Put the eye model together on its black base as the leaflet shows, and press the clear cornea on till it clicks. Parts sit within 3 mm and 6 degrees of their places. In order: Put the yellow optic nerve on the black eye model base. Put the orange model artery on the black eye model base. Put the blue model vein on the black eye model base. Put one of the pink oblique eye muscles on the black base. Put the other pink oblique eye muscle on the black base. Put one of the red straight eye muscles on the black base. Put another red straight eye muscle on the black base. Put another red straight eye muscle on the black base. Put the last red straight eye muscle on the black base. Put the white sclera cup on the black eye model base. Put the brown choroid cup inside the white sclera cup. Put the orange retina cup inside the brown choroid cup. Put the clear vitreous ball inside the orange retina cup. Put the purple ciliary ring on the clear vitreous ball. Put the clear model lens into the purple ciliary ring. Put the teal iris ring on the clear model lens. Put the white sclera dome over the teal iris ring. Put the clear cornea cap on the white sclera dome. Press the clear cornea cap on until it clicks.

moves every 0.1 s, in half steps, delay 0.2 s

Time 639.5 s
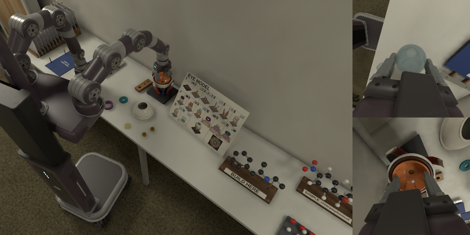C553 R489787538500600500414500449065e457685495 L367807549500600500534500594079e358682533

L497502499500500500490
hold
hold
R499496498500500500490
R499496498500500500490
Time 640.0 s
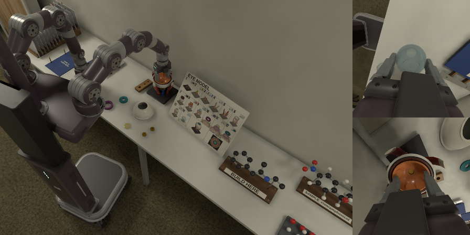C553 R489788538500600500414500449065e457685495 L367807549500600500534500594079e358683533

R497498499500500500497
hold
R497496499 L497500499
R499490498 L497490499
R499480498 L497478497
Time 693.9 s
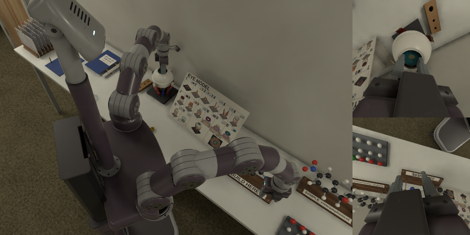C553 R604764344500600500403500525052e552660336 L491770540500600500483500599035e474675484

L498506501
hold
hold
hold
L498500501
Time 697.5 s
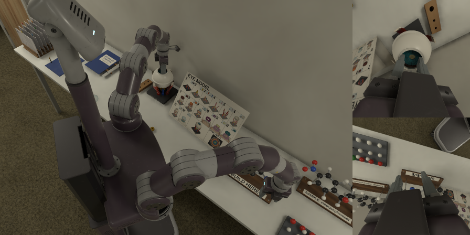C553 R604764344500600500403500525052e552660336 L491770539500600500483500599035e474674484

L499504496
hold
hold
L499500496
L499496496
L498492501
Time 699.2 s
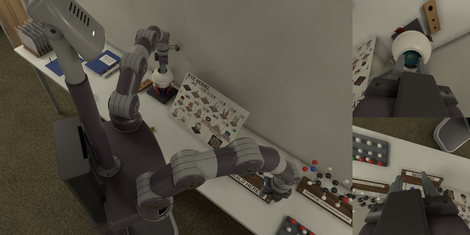C553 R604764344500600500403500525052e552660336 L490770541500600499483501599035e474676485

L504492492
L504496492
L502502493
L500506496
L501504497
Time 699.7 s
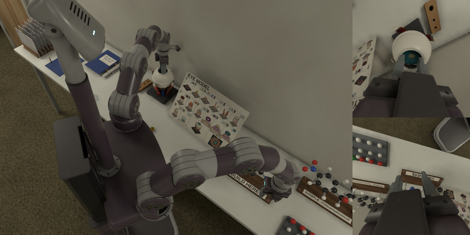C553 R604764344500600500403500525052e552660336 L491770540500600499483501599035e474675484

L501506497
hold
hold
hold
L499500498
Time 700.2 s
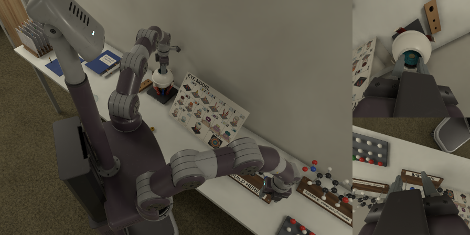C553 R604764344500600500403500525052e552660336 L491770539499600500483500599035e475675484

L499496498
L497492499
L494492500
L492496501
L494502500
L497504499
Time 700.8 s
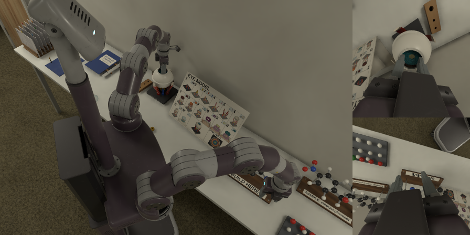C553 R604764344500600500403500525052e552660336 L490770540500600499483500599035e474675484

L497506499
hold
hold
L499502498
L499498498
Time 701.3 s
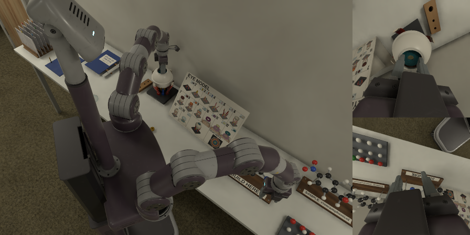C553 R604764344500600500403500525052e552660336 L490770540500600499483501599035e473675484

L502496499
L504494499
L504496499
L502502499
L499504498
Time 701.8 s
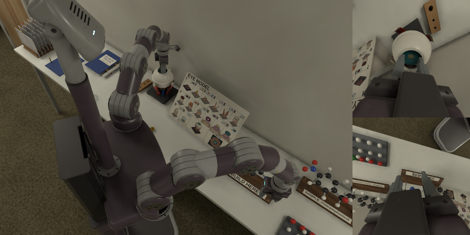C553 R604764344500600500403500525052e552660336 L491770540500600499483501599035e474675484

L499506498
hold
hold
hold
L497502499
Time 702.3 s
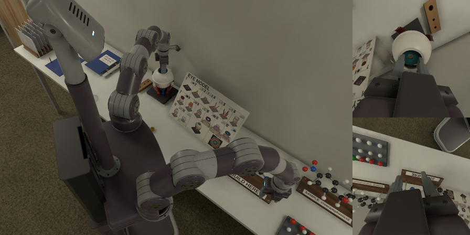C553 R604764344500600500403500525052e552660336 L491770540500600499483501599035e474676485

L497498497
L495494493
L495492491
L495496491
L497502492
L498506494
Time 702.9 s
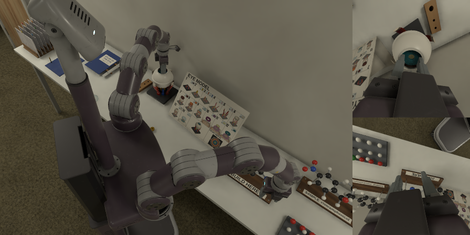C553 R604764344500600500403500525052e552660336 L490770540500600499483501599035e474674484

L499506496
hold
hold
hold
L496500495
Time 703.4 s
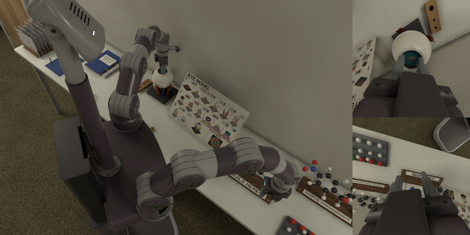C553 R604764344500600500403500525052e552660336 L490770539501600500483500599035e474674484

L497492497
L499480498
L500466500
L496454500
L490446497
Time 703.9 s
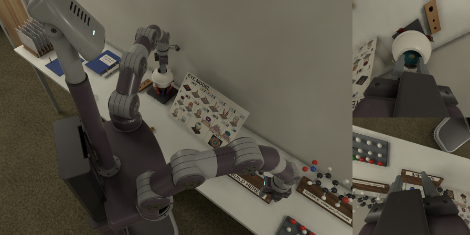C553 R604764344500600500403500525052e552660336 L490767540500600500483500599035e474672483

L481446494
L471454491
L465468492
L462480490
L469488490
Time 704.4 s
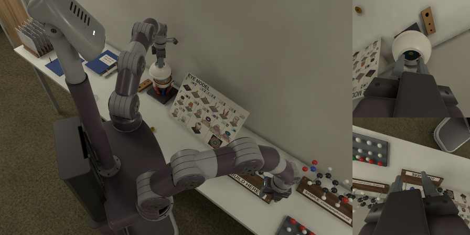C553 R604764344500600500403500525052e552660336 L485756539500600500483500599035e470664480

L478494491
L487496494
hold
hold
hold
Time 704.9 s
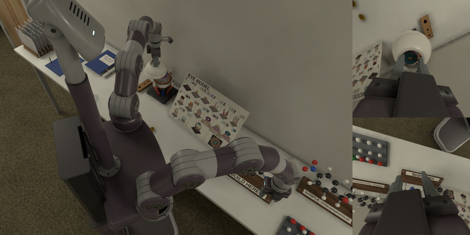C553 R604764344500600500403500525052e552660336 L480754538500600500483500599035e467662479

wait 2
L511498500
L522502502
L536512504
L541522506
L534532507
L523538504
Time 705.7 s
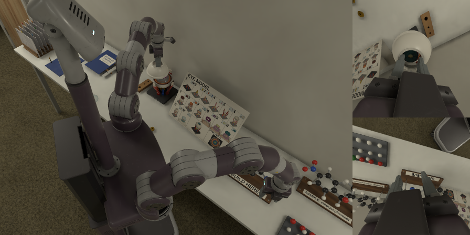C553 R604764344500600500403500525052e552660336 L486757539500600499483501599035e471666481

L513538500
L505536496
L501528497
L499520498
L499514496
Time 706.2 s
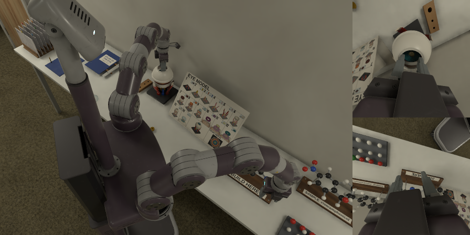C553 R604764344500600500403500525052e552660336 L490767540500600499483501599035e474673484

L499512496
L499508498
L497504499
hold
hold
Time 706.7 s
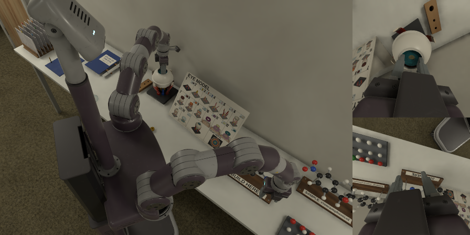C553 R604764344500600500403500525052e552660336 L491771540500600499483501599035e474676484

hold
L499498498
hold
L499500498
L499500498500500500490
L499498498500500500490
L499498496500500500497
hold
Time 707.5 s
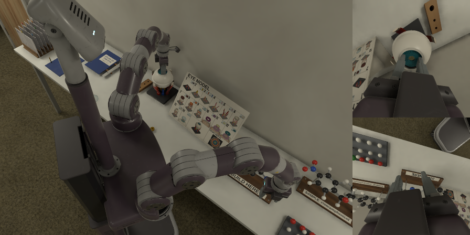C553 R604764344500600500403500525052e552660336 L491772540500600499483501599025e474676485

L499496496
L499488498
L497480497
L486472497
L472468493502500499507
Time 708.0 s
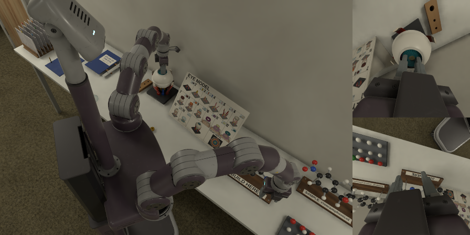C553 R604764344500600500403500525052e552660336 L491771540500600499483501599022e474675484

L451478488500502500500
L429492486500504500512
L410512482500504500500
L399526480500504500508
L394536479500504500500
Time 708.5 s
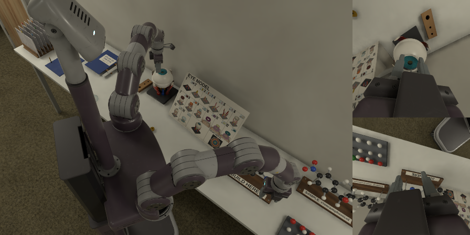C553 R604764344500600500403500525052e552660336 L478766538500600500485500599037e465669483

L395538481500504500507
L397540480501504502500
L397540480501506502507
L397540480
L396540479500504500507
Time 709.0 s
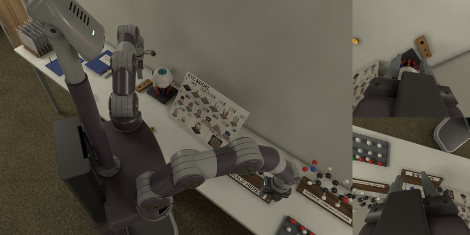C553 R604764344500600500403500525052e552660336 L451777534500600500489500599058e450672484

L397540480500504500500
L395540481501506502507
L397540480501506502500
L398540482501504502504
L398540482501504502500
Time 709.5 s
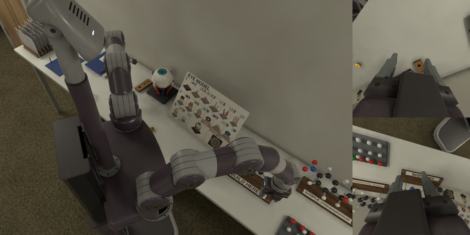C553 R604764344500600500403500525052e552661336 L423788530500600500494500600073e433681484

L395540481501504502500
L393542482500504500500
L398540484500504500500
L406536483501504502500
L420530487501504502500
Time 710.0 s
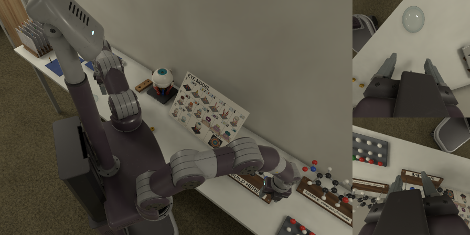C553 R604764344500600500403500525052e552661336 L396799525501600499497501600077e417695481

L441522490
L464514494501502502500
L482504498
hold
hold
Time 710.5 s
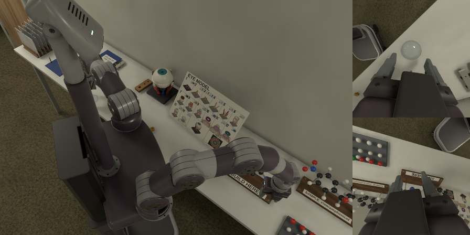C553 R603764344500600500403500525052e552661336 L380806523500600499500501600077e410706478

hold
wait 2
L502498499
hold
hold
L499498498
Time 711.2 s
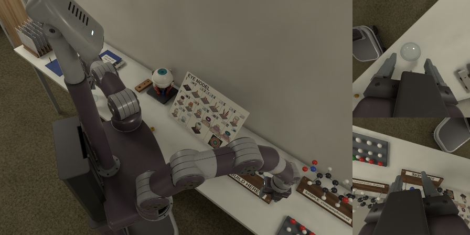C553 R603764344500600500403500525052e552661336 L380806523500600499500501600077e410706478

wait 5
L499502498
L499508496
L498520494
L495530493
L496536495
L499536496
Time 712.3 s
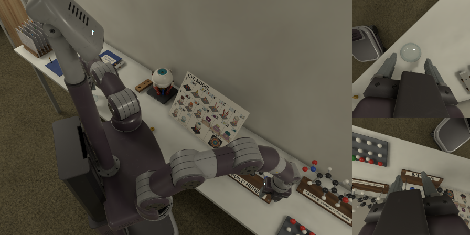C553 R603764344500600500403500525052e552661336 L380809523500600499500501600077e410710478

L499530498
L499524498
L499514498
L499508498
hold
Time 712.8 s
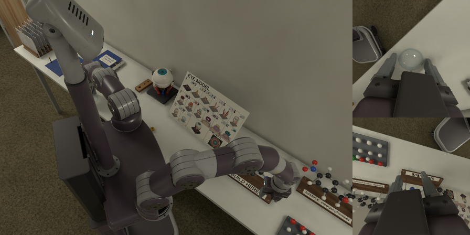C553 R603764344500600500403500525052e552661336 L379817522500600499500501600076e411719477

hold
L499504498500500500500
hold
hold
L499496498
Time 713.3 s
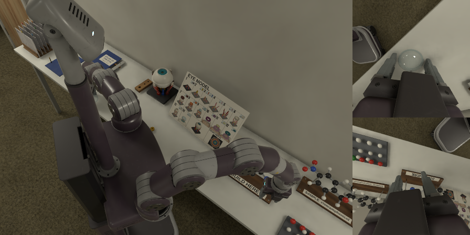C553 R604764344500600500403500525052e552661336 L379818522500600500500500600076e410719477

L499488498498500501483
hold
L501494497
hold
L499496498500500500493
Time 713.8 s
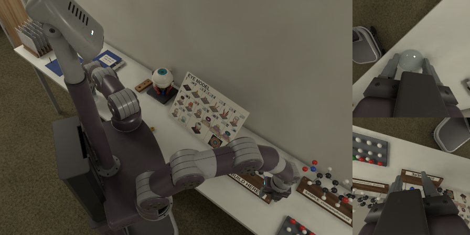C553 R603764344500600500403500525052e552661336 L379817522500600500500500600064e410717477

hold
L501494497500500500504
L504482499
L506466500
L522452501
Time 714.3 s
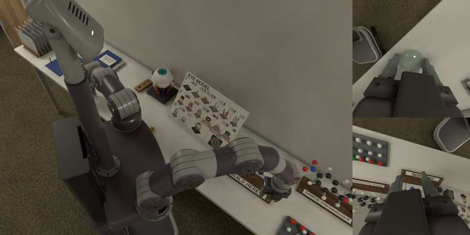C553 R603764344500600500403500525052e552661336 L379816522499600499500501600064e410715477

L540442504
L563440509499504498500
L579446511499504498500
L590450514499504498500
L595452516499504498500
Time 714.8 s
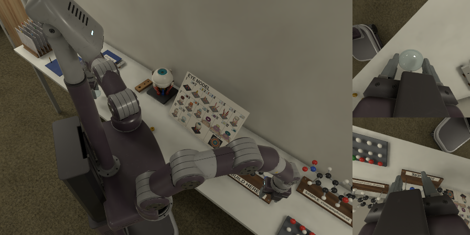C553 R603764344500600500403500525052e552661336 L389803524499600500502500600064e416697480

L597454515499506498500
L597454515499506498500
L597452515
L597452515499504498500
L597454515500506500500
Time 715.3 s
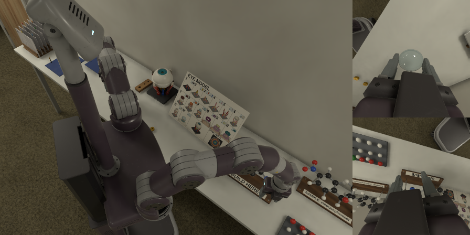C553 R604764344500600500403500525052e552661336 L414791529499600500506500600064e431682483

L595454516500506500500
L595454516499504498500
L596452518499504498500
L598452517499504498500
L597454515499506498500
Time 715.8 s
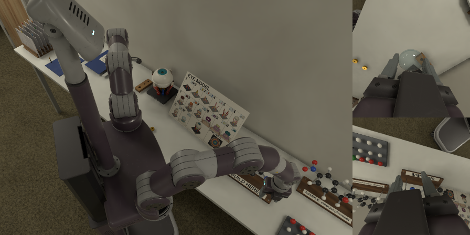C553 R604764344500600500403500525052e552661336 L440780533499600500510500600064e447672484

L595454516
L596456518500504500500
L596464518500504500500
L595474516499506498500
L586484513
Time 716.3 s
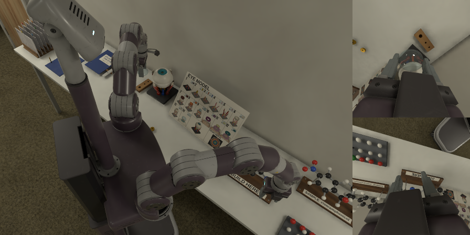C553 R604764344500600500403500525052e552660336 L465768537499600500514501599064e462668483

L570494510502504499500
L548500508
L527504503
L511502500
hold
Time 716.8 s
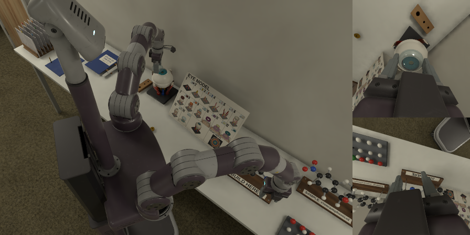C553 R604764344500600500403500525052e552660336 L484766540499600500517500599064e471672484

hold
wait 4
L497496497
hold
hold
hold
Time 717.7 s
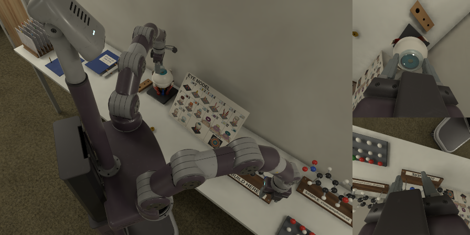C553 R604764344500600500403500525052e552660336 L485767541499600500517500598064e471672484

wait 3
L503498497
L509500495
L515504494
L519504495
L519504495
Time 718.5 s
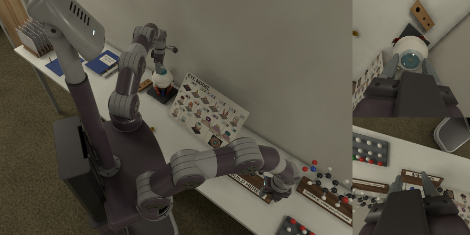C553 R604764344500600500403500525052e552660336 L487767540499600500517500598064e472672484

L516504496
L509508497
L503508497
L500508496
L499504496
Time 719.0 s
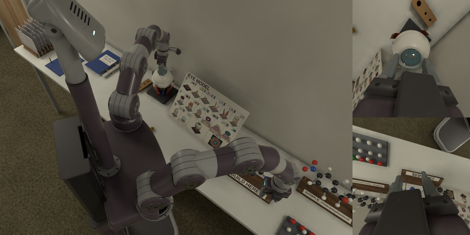C553 R604764344500600500403500525052e552660336 L490770540499600500517500598064e474674484

L499502496
hold
hold
hold
L499500496498500501512
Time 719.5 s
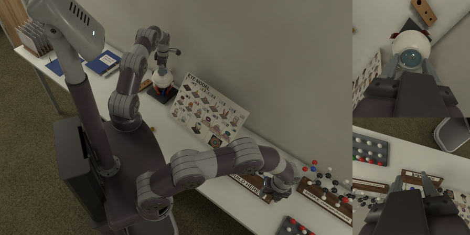C553 R604764344500600500403500525052e552660336 L490770540500600500517500599064e474675484

hold
hold
hold
L497484499
L497462499
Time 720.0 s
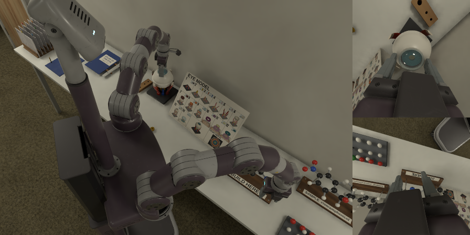C553 R604764344500600500403500525052e552660336 L490771540500600499517501599076e474675484

L499454498
L499468496
L499484496500500500460
L499496496500500500460
L499500498500500500460
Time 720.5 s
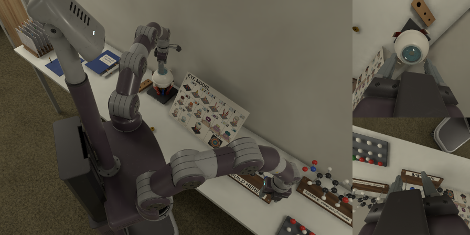C553 R604764344500600500403500525052e552660336 L490763540500600500517501599058e474670483

L499500498500500500464
L499502498
L499508496
L499508496
hold
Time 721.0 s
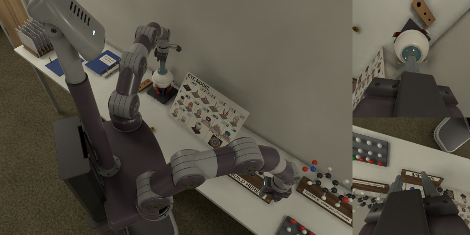C553 R604764344500600500403500525052e552660336 L490765540499600499517501599000e474671483

hold
L497502499
L497504499
L499508496
L499512496
L499514496
L497516497
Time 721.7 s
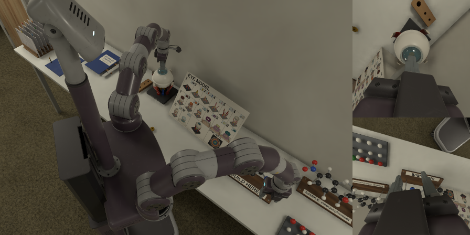C553 R604764344500600500403500525052e552660336 L491765540500600500517500599000e474672483

hold
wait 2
L497520497
L497522497
L497524497
L499526496
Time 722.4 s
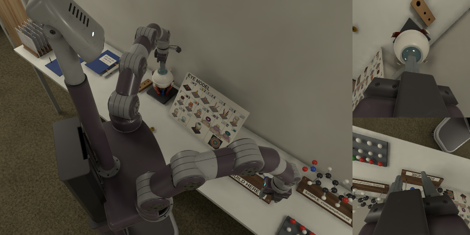C553 R604764344500600500403500525052e552661336 L491766540500600501517500599000e474672483

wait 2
L497522497
L497518497
L497510497
L497498497498500501517
L497480497
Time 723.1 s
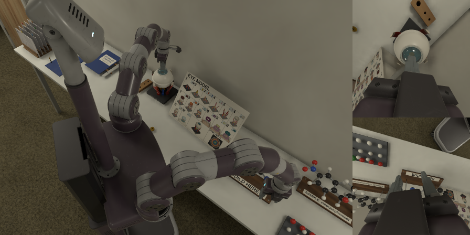C553 R604764344500600500403500525052e552661336 L491766540500600500517500599000e474672483

L497460499500500500540
L497444497500500500538
L499442496500500500533
L499454496
L499470498
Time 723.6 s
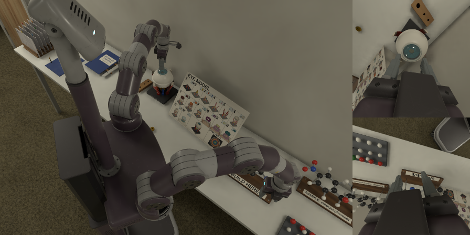C553 R604764344500600500403500525052e552660336 L490756540500600500517500599080e473666481

L499486498
hold
hold
hold
hold
